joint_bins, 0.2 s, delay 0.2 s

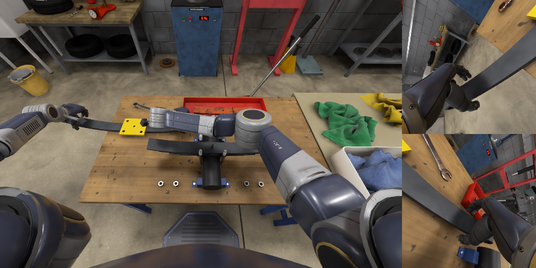R joints -18 68 -87 50 28 -85 72, 557 85 50, 3 -34 -94, 100 -3 4, 65, tips 15 7 124, 24 87 126, 6 87 125, -10 40 66, -21 39 60. L joints 66 79 -111 48 92 -24 -24, 577 605 50, 6 33 -94, -100 5 -4, 65, tips 15 -7 124, 24 -87 126, 7 -87 126, -10 -40 66, -22 -39 60. Torso joints 594. Base. Head 0 56. Camera 105 3 643, 56 0 -83, 0 -100 0

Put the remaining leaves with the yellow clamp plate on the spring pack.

127 127 128 126 127 130 128 173 128 128 128 128 128 128 128 128 128 128 128 128 128 128 128 127 126 128 126 127 129 127 173 128 128 128 128 128 128 128 128 128 128 128 128 128 128 128 128 128 128 128 128 128
